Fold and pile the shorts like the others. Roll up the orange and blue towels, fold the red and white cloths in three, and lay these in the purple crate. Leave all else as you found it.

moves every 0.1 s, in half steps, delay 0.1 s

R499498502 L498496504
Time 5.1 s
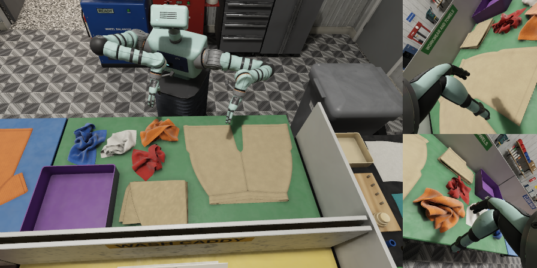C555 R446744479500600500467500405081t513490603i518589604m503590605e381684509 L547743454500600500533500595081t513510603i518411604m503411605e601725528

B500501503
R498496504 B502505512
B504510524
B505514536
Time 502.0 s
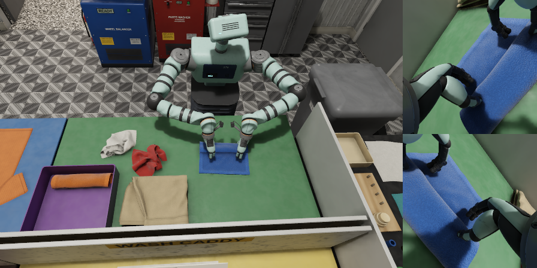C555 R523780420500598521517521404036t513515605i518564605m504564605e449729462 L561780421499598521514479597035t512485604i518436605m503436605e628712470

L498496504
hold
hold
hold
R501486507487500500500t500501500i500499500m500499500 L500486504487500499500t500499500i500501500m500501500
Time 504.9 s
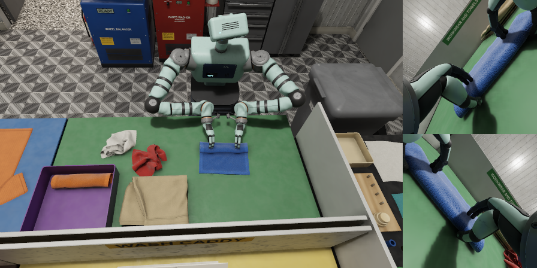C555 R523782434501590455518456412041t513515604i518567605m503569605e444744468 L560782435501590456514544589040t513485604i518433605m503431605e634727474

R499498497483500499500t500507499i500493500m500494500 L500500496483500499500t500493499i500507499m500506500
R499498497482500500500t500507499i500493499m500494499e504506502 L499500497480500500500t500493499i500507500m500505500e492516498
R499500497480500500500t500506499i500494499m500494499 L499498497480500500500t500494499i500505500m500504500
R501500498478500499500t500505499i500495499 L499498497478500499500t500495499i500505499m500504499
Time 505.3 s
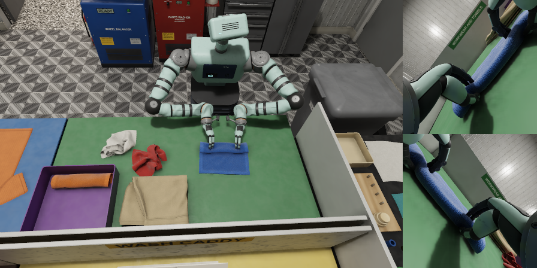C555 R523783432501583445518446418025t513524603i518559605m503562605e444746469 L560783433501583445514555583024t513476603i518441605m503438605e633731474

R501500498478500501500t500505499i500496499m500496500 L501500498478500501500t500496499i500505499m500505499
R499496497i500496499m500497500 L501496498t500496499
R498492495500500500500t500504500i500496500m500497500 L499494497500500500500i500504500m500503500
R500492496507500499500e500482491 L500492496507500499500m500502500
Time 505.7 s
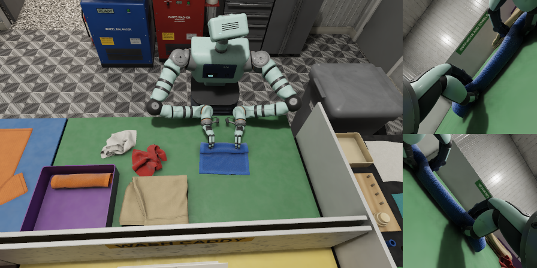C555 R523783431501575434518435426015t514529602i518555604m503557604e445749470 L560782432501575434514565574015t514472602i518445604m503443604e632736475

R500492496509500500500t500503500i500496500m500497500 L500490496509500500500t500497500i500504499m500502500
R499492497t500504499i499495499m500497500 Lt500496500m500503500
Rt500505499i499495499m500496500 Lt500495499i500504499
Ri500495499 Lm500503500
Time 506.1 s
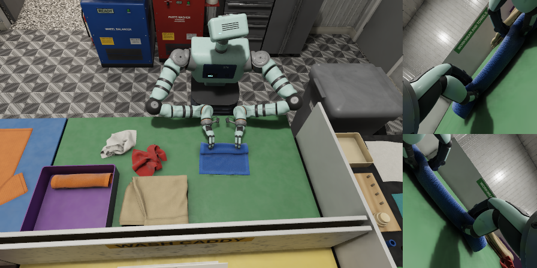C555 R523782430501578438517439423011t514530603i518553605m503554604e445746469 L560781431501578438514562578012t514471603i518447604m503445604e633733474

Ri500495499 Lt500495499i499504499
Rm500497499
Rt500503499i500496499 Li500505499m500503499
Rt500501500i500498500m500498500 Lt500495499
Rt500499500m500499500
R499498502502500501500t499499501i500499500 L499496502503500499500
R500494504509502500500 L501494503509500500500t500496499
R499490506513502500500t499500500 L499490506515500501500t499498500i499503500m501502500
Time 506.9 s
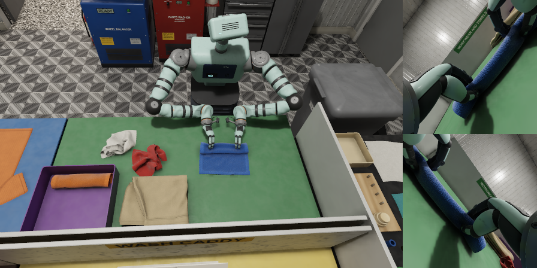C555 R523782430501579438518439423011t513529604i518552605m503553605e445746469 L560781431501579438514561578010t514470603i518448605m503447605e633733474

R500490509518500500500 L500490509518500500500t499499500i499502500e500472496
R500488509520500500500 L501488507518500500500t499499500i500502500e500468496
R498486504524500500500 L500486504524500500500e499464497
R497484501529500500500 L500484500529500500500t499499500e504456497
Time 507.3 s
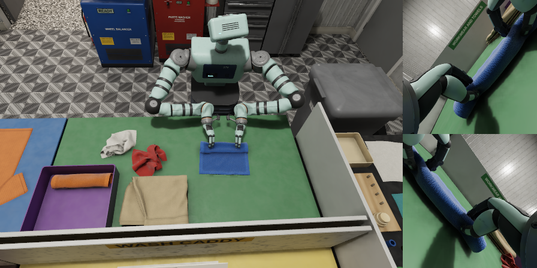C555 R523781431501585447517448416012t513527604i518552605m503552605e444744468 L561780432501585447514552584011t514471604i517448605m504447605e633727474

R498482499530500501500 L501482498530500501500i500501500e503452499
R501482498533500500500 L499482497533498500500t499499500
R502482492533500500500 L499482493533500500500
R500484487533500500500e501460489 L499482488533500500500
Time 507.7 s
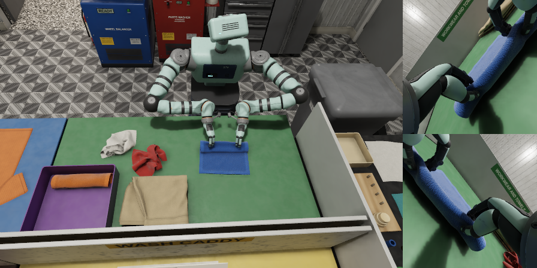C555 R523778431500595470517471406012t513527604i518552605m503552605e444737466 L561778432501595470514530595012t513473605i518448605m504448605e634718473

R499484484533500500500e502460490 L501484485535500501500
R499484484533500500500 L501484483535500501500
R500486482535500501500 L500486480533500500500
R499490478535500501500 L499490478533500500500
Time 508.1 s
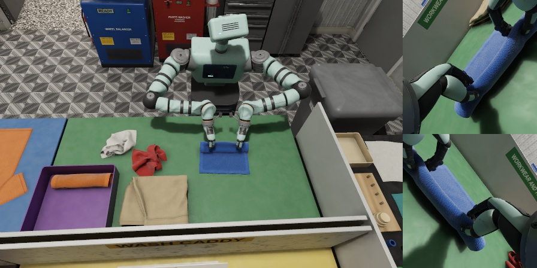C555 R523775429500600495517495402012t513527604i518552605m503552605e444729464 L561775429500600496514504599012t513473605i518448605m504448605e633709473

R500492476533500500500 L500490476533500500500
R500492476533500500500 L500492476535500501500
R500496476533500500500 L500496476535500501500
R500500476533500500500 L500500476533500500500
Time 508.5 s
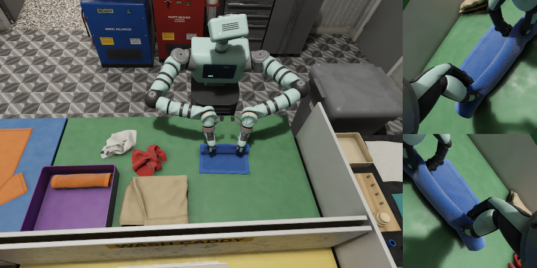C555 R523774424499598522517522404012t513527604i518552605m503552605e448725462 L561774425500598522514478597012t513473605i518449605m504448605e629707471

R500500476533500500500 L500502476533500500500
R499502475533500500500 L499502478533500500500
R499504478529500500500 L499504478529500500500
R500504480522500499500 L500504480522500499500
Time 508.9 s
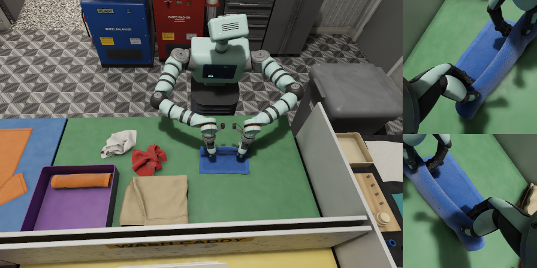C555 R523774419499588547517546413012t513527604i518552605m503552605e456725460 L561774420499589546514454588012t512473605i518449605m504448605e621709467

R499504479520500500500 L500504482520500500500
R498506481520500500500 L500506482520498500500
R501506485515500501500 L501506485515498501500
R500506487509500500500 L500506487509500500500
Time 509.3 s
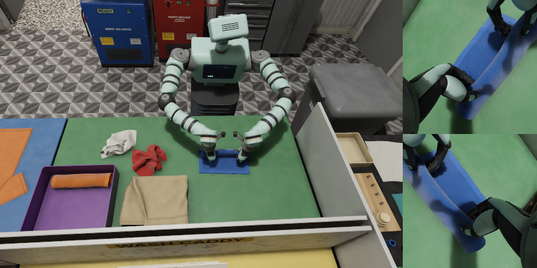C555 R523776415499580560517559421012t513527604i518552605m503552605e466725458 L561775416499580559514441580012t512473605i518449605m504448605e612713463

R499506488506500501500 L499506488505500498500
R500506491 L500506491505500498500
R499502497502500501500 L500502496
L500498500
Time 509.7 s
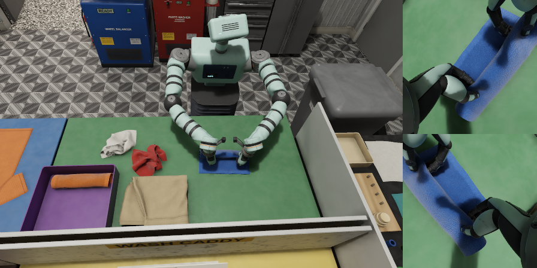C555 R523778411499575566517565426012t513527604i518552605m503552605e472726457 L561778412499575566514435574012t512473605i518449605m504448605e606716462

hold
hold
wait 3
R500496504 L500496504
hold
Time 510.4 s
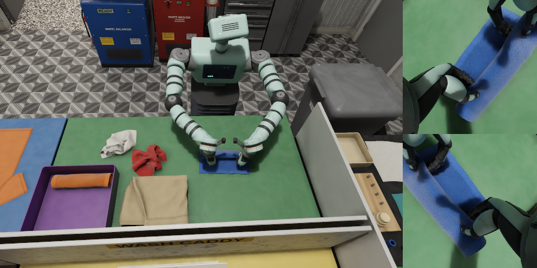C555 R523778411499575567517566427012t513527604i518552605m503552605e473726457 L561778412499575566514435574012t512473605i518449605m504448605e606717462

L498496504
hold
hold
R498498499489500499500t500500501 L500498500491500500500t500499500
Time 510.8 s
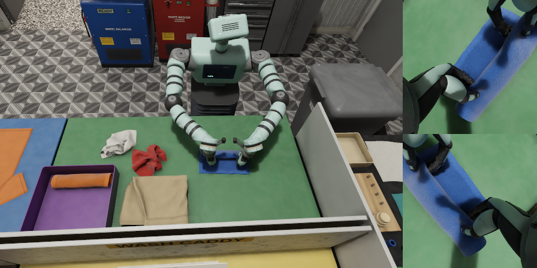C555 R523778411499575566517566427012t513527604i518552605m503552605e473726457 L561778412499575566514435574012t512473605i518449605m504448605e606717462

R498498495480500500500t500499500i500501500m500501500 L500498496482500500500t500500499i500499500
R499496493480500500500t500495500i500504500m500504500 L501498494480500500500t500505500i500495500m499496500
R499498493480500500500t500497500i500503500m500502500 L502498492480500500500t500503500i500498500m499498500
R499498493476500500500t500493500i500507500m500507500 L502498492474500499500t500507500i500494500m500493500
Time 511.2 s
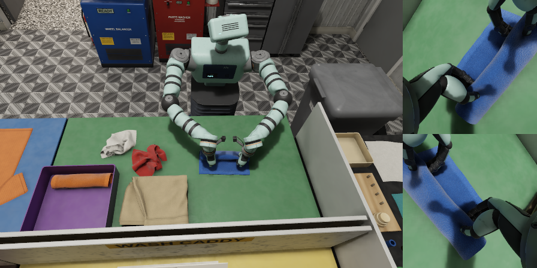C555 R523778409499582557517556419017t512525604i518554605m503554605e469727458 L561778410499582557514444582017t512475605i518446605m503446605e609715462

R499496493469500501500t500497500i500503500m500502500 L501496494467500500500t500502500i500498500m500498500e527484508
R499496493467500500500t500493500i500507500m500507500 L499494493467500500500t500507500i500493500m500493500
R500494496470500499500t500498500i500502500m500502500 L500496496471500502500t500502500i500498500m500498500
R500496496474500499500t500493500i500506500m500507500 L500498496473500501500t500507500i500493500m500494500
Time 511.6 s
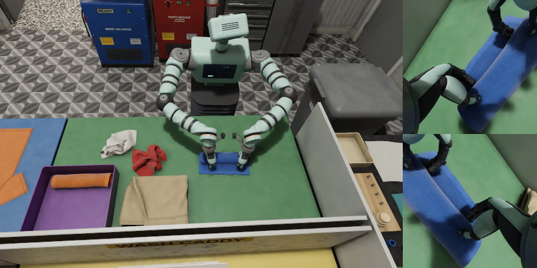C555 R523779406499593536518536408029t512519604i518560605m503560605e462727459 L561778407500593536513464592027t512480605i518441605m503440605e615712464

R501498494477500498500 L501498494478500501500m500495500
R500498496 L499498497487500500500
R500496500496500500500
L499496502
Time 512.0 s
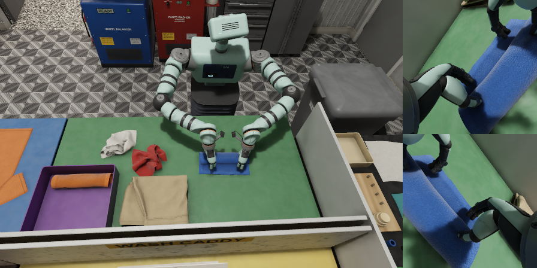C555 R523779404500597524518523404039t512514604i518565605m503565605e458727460 L561779405499597523514477596038t512486605i518435605m503435605e619711466

Lt501501500
R498498504
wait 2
L502486505487500499500t500499500i500501500m500501500
L500474509472500498500t500498500i500502500m500502500
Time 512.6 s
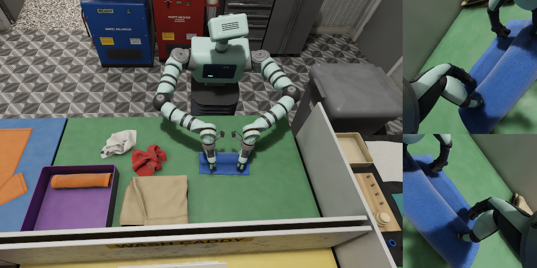C555 R523779404499597523518523404039t512513604i518565605m503566605e458728460 L561779405499597523513477596039t513486605i518435605m503435605e619711466

L499470511465500499500t500496500i500503500m500501500
L500472513467500500500t500499500i500501500
L499482522478500501500t500501500i500499500
L500492529488500501500t500502500i500498500m500499500
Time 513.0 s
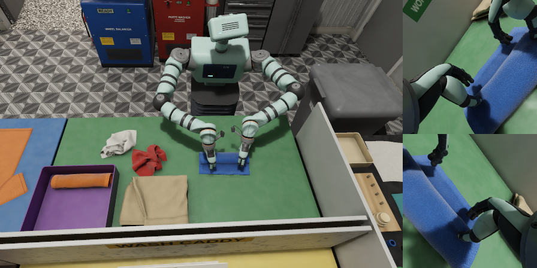C555 R523779404499597523518523404039t512513604i518565605m503566605e458727460 L561773406500600500513500599035t513484605i518437605m503436605e624708469

L500496533494500499500
L499494535494500499500t500502500i500498500m500498500
L497494534494502499500
L499496530494500499500t500503500i500498500m500498500
